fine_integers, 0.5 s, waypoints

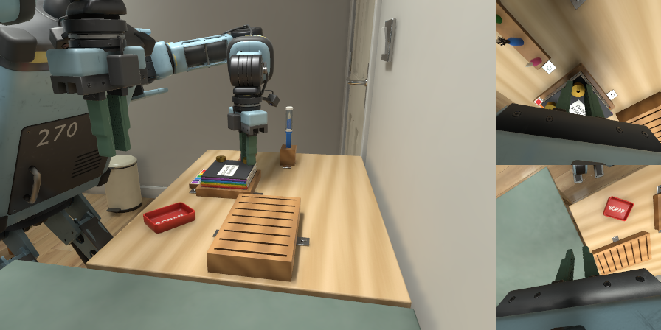R 414 -197 199, 0 1 -100, -2 100 1, 17. L 428 204 57, 0 0 -100, 77 -63 0, 23. Base. Camera 755 -526 320, -39 86 -33, 91 40 -2
41423,-19740,19867,264,-31379,-191,1722,42781,20404,5730,28369,13454,0,2254,0,0,0

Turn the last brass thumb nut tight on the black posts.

41411,-19742,19881,262,-31381,-195,1722,42541,20356,5434,31279,2485,14,1057,0,3,1
